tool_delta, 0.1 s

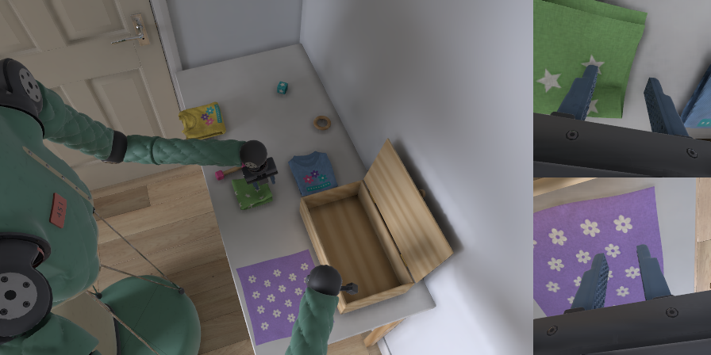R 140 1285 328, 0 100 0, 29 0 -96, 31. L -15 1337 766, 16 99 5, 94 -17 30, 50. Base. Camera 2155, -1 86 51, 100 1 0

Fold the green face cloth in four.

R500500500 L500500500495500500500 B500500500
